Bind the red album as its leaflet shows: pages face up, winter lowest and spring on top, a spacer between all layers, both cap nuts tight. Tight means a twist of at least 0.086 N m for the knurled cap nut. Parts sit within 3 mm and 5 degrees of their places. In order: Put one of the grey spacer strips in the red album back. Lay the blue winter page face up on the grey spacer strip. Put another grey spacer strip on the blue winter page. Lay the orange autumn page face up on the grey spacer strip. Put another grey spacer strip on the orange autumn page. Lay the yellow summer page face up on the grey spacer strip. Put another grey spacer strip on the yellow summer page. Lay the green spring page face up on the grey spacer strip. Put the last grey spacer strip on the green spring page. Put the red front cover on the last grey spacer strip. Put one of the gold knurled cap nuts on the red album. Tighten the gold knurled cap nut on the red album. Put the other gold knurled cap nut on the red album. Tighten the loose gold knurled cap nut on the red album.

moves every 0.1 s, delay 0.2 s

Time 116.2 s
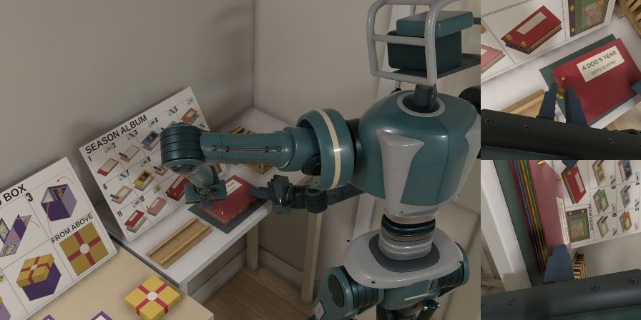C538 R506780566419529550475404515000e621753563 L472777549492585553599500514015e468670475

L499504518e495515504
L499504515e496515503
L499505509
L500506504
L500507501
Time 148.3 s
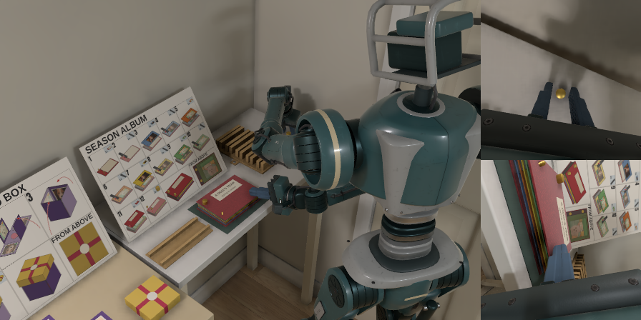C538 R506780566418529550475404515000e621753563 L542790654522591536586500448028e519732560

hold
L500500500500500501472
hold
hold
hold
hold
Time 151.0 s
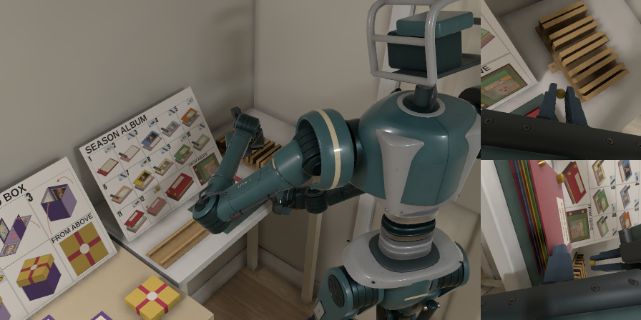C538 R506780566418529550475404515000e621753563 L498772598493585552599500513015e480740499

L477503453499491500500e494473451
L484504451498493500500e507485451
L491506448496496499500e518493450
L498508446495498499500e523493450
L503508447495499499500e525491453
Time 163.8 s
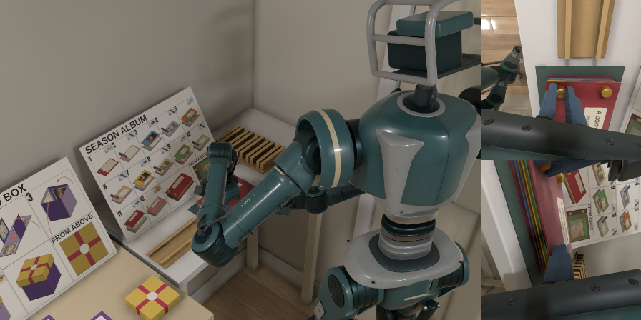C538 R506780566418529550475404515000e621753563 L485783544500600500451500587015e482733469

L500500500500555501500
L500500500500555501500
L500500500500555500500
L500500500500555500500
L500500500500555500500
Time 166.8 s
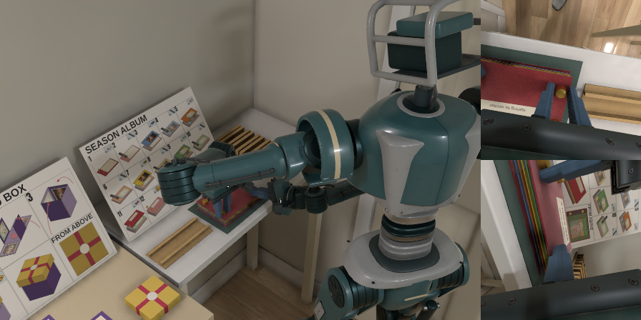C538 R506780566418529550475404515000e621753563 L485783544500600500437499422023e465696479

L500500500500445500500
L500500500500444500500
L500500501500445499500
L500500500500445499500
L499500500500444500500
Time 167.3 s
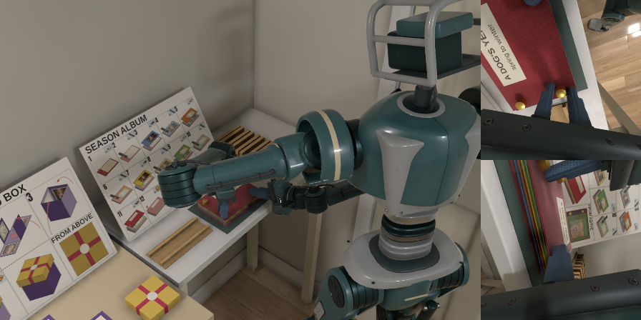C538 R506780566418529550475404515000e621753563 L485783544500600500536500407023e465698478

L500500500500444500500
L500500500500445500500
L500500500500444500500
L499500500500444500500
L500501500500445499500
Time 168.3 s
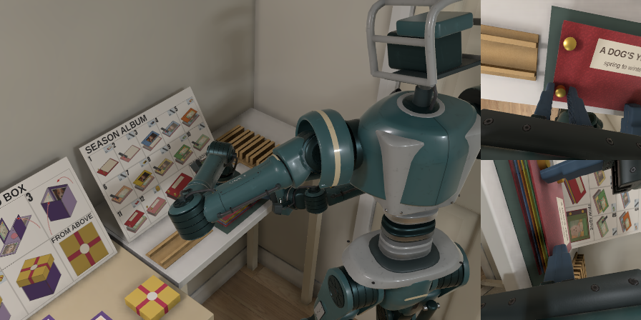C538 R506780566418529550475404515000e621753563 L485783544500600500563500577023e472716471

L500501500500445499500
L500500500500445499500
L499500500500444500500
L500500500500445500500
L500500500500449500500
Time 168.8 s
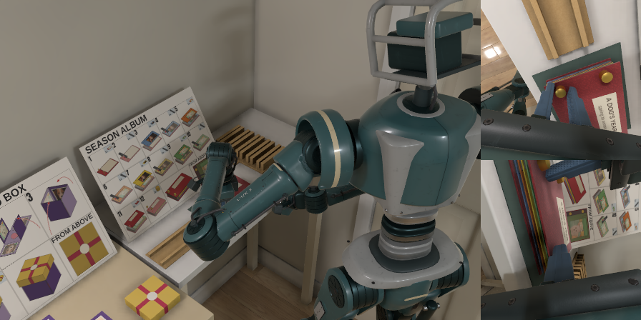C538 R506780566418529550475404515000e621753563 L485783544500600500465500594023e480730469

L500501500500468500500
L500501500500489500500
L500500500
L500500500500500500478
hold
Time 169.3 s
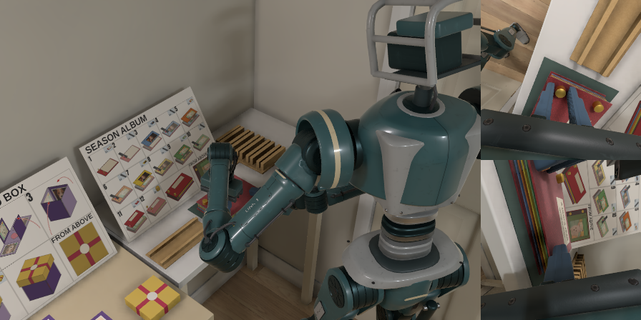C538 R506780566418529550475404515000e621753563 L485783544500600500412499548023e487739470

hold
hold
hold
hold
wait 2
L499500501
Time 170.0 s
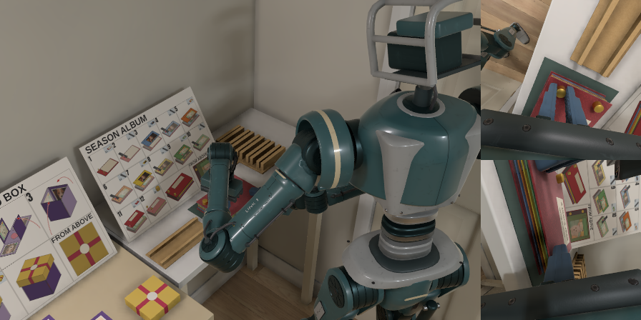C538 R506780566418529550475404515000e621753563 L485783544500600500412499548015e487739470

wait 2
L499500501500523500500
L499500501500547500500
L500500501499556500500
L500500500500555501500
L500500500500555501500
L500500500500555501500
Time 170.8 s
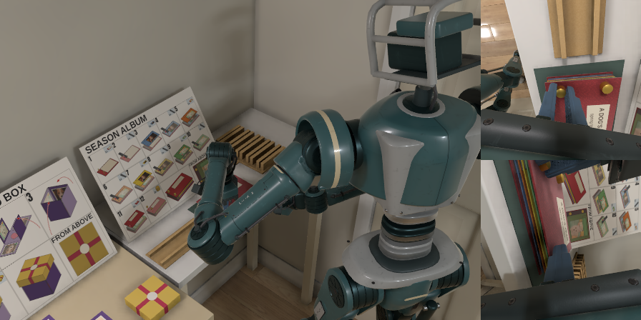C538 R506780566418529550476404515000e621753563 L485783544500600500460500592015e481732469

L500500500500556500500
L500500500500555500500
L500500500500556501500
L500500500500556501500e488473508
L500500500500556501500
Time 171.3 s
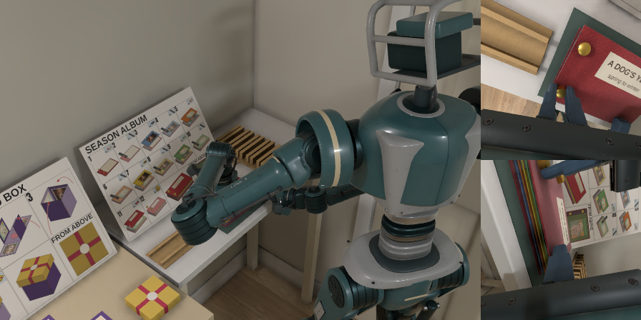C538 R506780566418529550476404515000e621753563 L485783544500600500559500581015e472717471

L500500500500555501500
L500500500500555501500
L500500500500555501500
L500500500500555501500
L500500500500556501500
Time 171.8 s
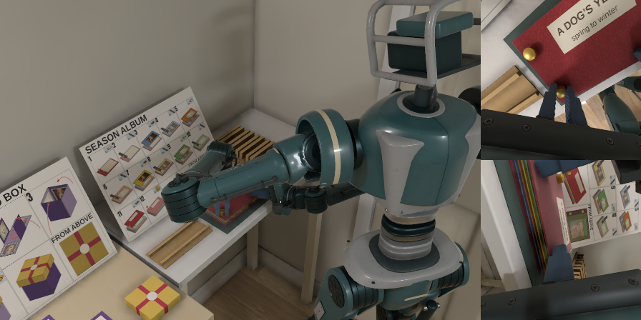C538 R506780566418529550475404515000e621753563 L485783544500600500599500490015e467705475

L500500500500556501500
L500500500500555501500
L500500500500555501500
L500500501500556500500
L500500501500555500500
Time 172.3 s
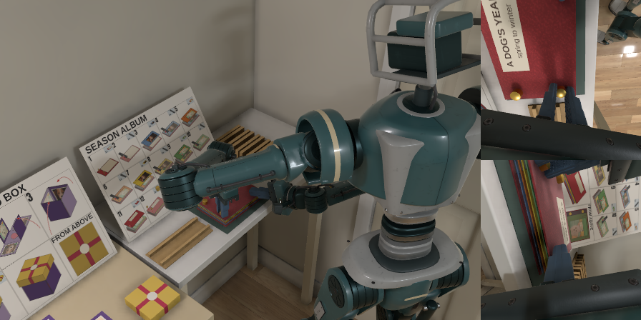C538 R506780566418529550475404515000e621753563 L485783544500600500541500409015e466699477

L500500501500556501500
L500500501500556501500e498494503
L500500501500555500500
L500500501500555500500
L500500501500551500510
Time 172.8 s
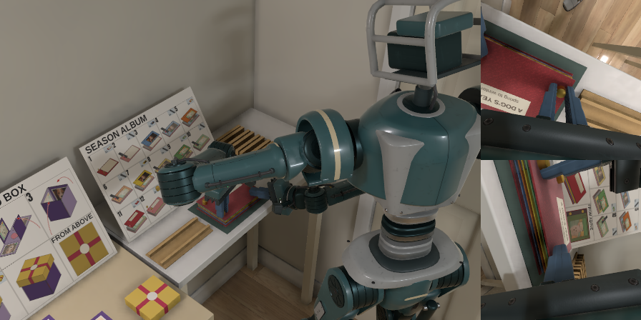C538 R506780566418529550475404515000e621753563 L485783544500600500450500413015e465697479

L500500501500532500508
L500500501500512500500
hold
L499500500500496500500
L499500500500476500500
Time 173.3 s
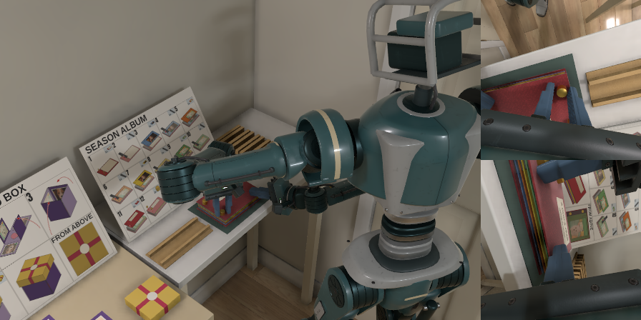C538 R506780566418529550475404515000e621753563 L485783544500600500406500466023e465696479

L500500500500456500500e500500499
L500500500500447500500
L500501499500445500500
L500501500500444500500e500502499
L500500500500444500500e500500500
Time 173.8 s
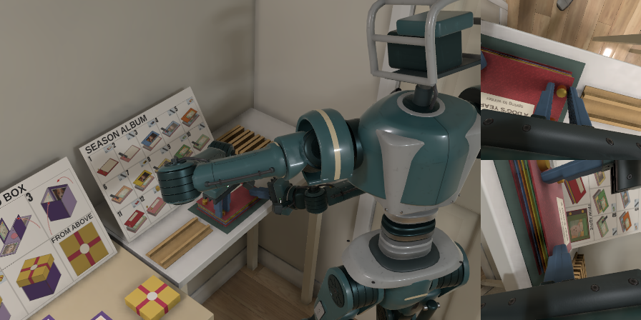C538 R506780566418529550475404515000e621753563 L485783544500600500446500416023e465696479

L500500500500445499500
L500500500501445499500e501503497
L499500500500444500500
L500500500500445500500e501504498
L500500501500445500500
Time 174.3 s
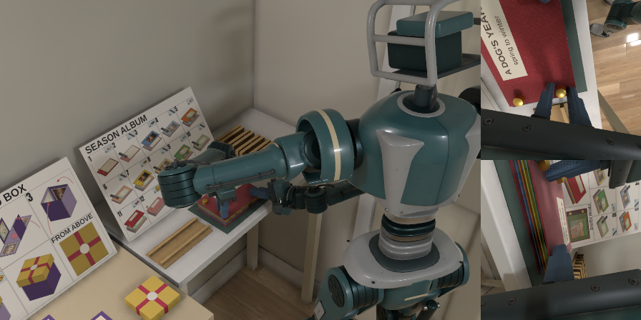C538 R506780566418529550475404515000e621753563 L485783544500600500546500411023e465697478

L500500500500444499500e504514494
L499500500500444499500
L500500500500444500500
L500500499500445500500e506517494
L500500500500445500500
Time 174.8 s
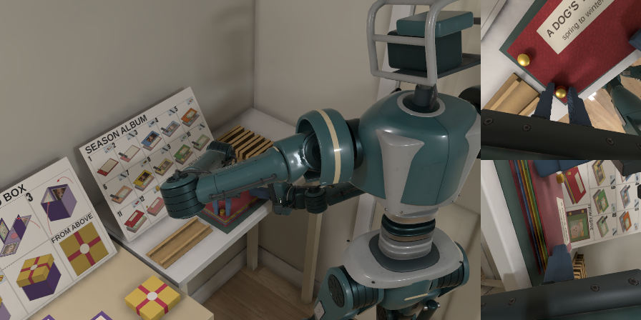C538 R506780566418529550475404515000e621753563 L485783544500600500599500484023e467703476

L500500500500444499500
L500500500500444499500
L500501500500445500500
L499500500500445500500
L500500500500445500500
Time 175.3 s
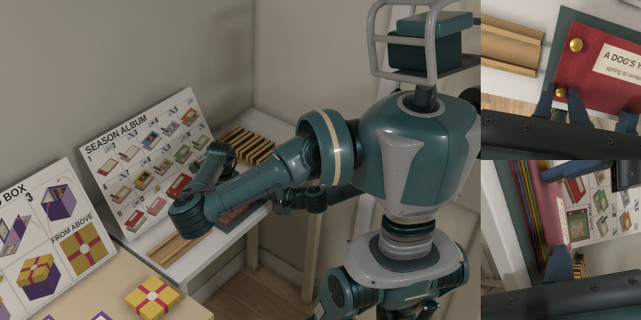C538 R506780566418529550475404515000e621753563 L485783544501600500554500584023e471714472

L500500500500445500500
L500500500500445499500
L499500500500444499500
L499500500499445500500
L500501500499449500500
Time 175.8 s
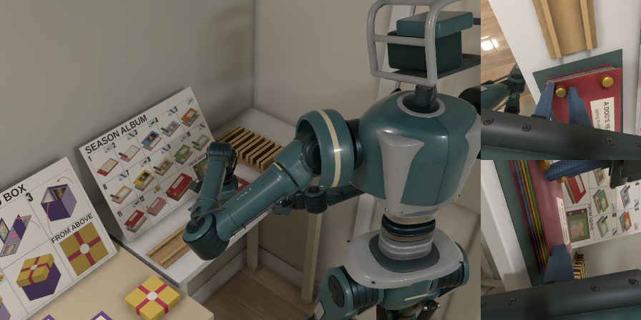C538 R506780566418529550475404515000e621753563 L485783544500600501455500589023e478728469

L500501500500468500500
L500500500500489500500
L500500500500498500500
L500500500500500500477
hold
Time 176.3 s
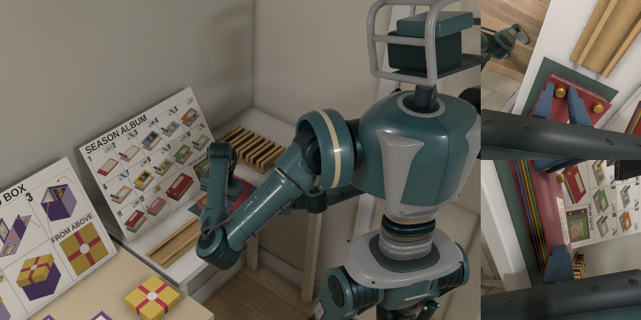C538 R506780566418529550475404515000e621753563 L485783544500600500412500548023e485737470

hold
hold
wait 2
L500500500500523500500
L500500501500547500500
L500500501500555500500
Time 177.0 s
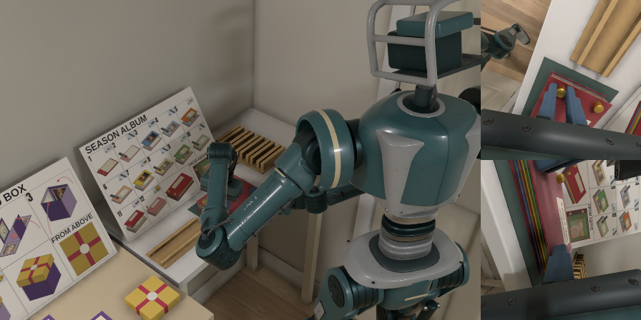C538 R506780566418529550475404515000e621753563 L485783544500600500412500548015e485737470

L500500500500555501500
L500500500500555501500
L500500500500555500500
L500500500500555500500
L500500500500556501500
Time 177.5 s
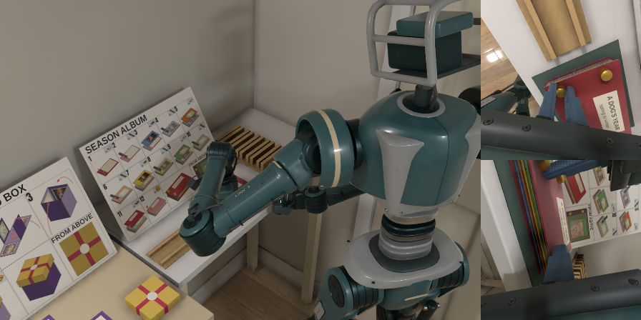C538 R506780566418529550475404515000e621753563 L485783544500600500490500599015e476724470

L500500500500556501500
L500500500500555500500
L500500500500555500500e490475508
L500500500500555501500
L500500500500555501500
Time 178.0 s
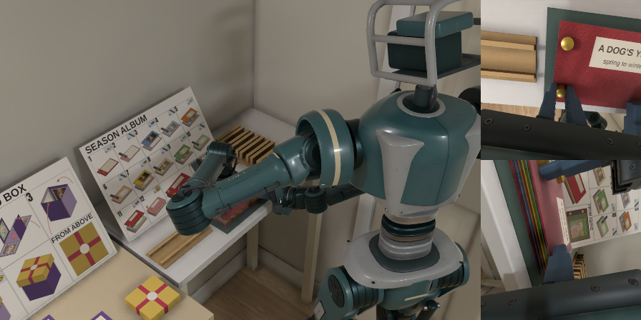C538 R506780566418529550475404515000e621753563 L485783544500600500575500566015e469711473

L500500500500556500500
L500500500500555500500
L500500500500556501500
L500500500500556501500
L500500500500557500500
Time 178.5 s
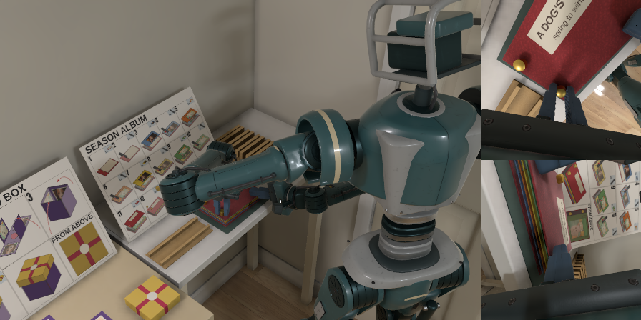C538 R506780566418529550475404515000e621753563 L485783544500600500592500460015e466701476

L500500501500556500500
L500500500500556501500
L500501500500556501500
L500501501500553500500
L499500501500533500500
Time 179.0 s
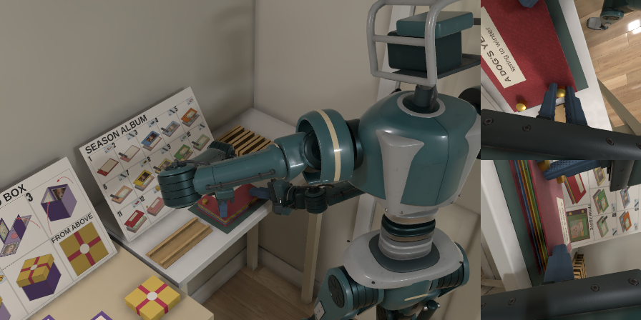C538 R506780566418529550475404515000e621753563 L485783544500600500512500401015e465698478

L499500501500513500500
hold
hold
L500500501500519500500e499497501
L500500501500537500500
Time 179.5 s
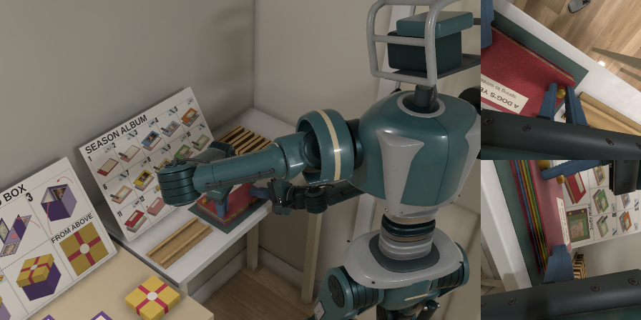C538 R506780566418529550475404515000e621753563 L485783544500600500462500407015e465697479

L500500501501544500500
L500500501501542500500
L501500500500527500500
hold
hold
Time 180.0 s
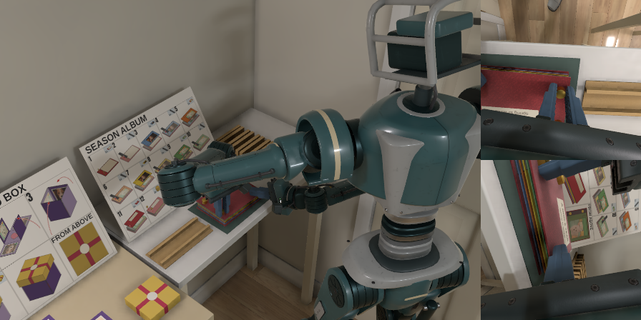C538 R506780566419529550475404515000e621753563 L485783544500600500417500444015e465697478

hold
L501500501500501500511
hold
hold
hold
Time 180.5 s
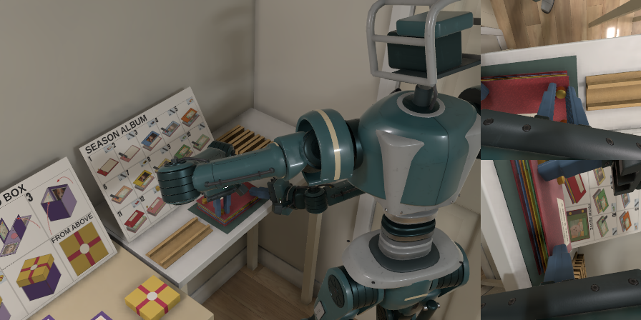C538 R506780566419529550475404515000e621753563 L485783544500600500412500452022e465696479

R500499500 L500496499e501504494
R500495500 L500488499e504510488
R502488499 L498479499501498501524e508519480
R504482499501500502500 L494472497502497502500e512523475
R512480498503500505540 L487476493503494504500
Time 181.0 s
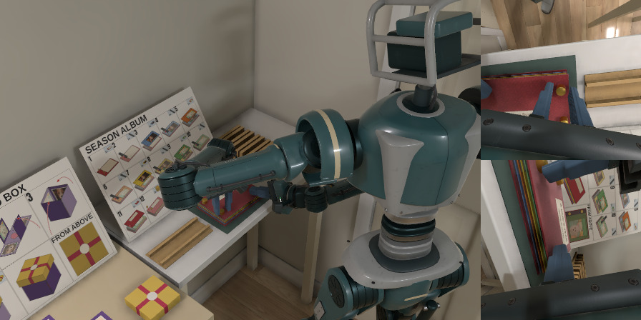C538 R506780566419529550475404516000e621753563 L485780544500600500412500452026e466698477

R524480496505500508500 L479486490505490507500
R528483494505500507500 L475494487506487509500
R523484495503500504500 L473496486506486510500e523525474
R514488497 L473496486506486510500e524525477
R506495500 L473496487506487510500e522519480
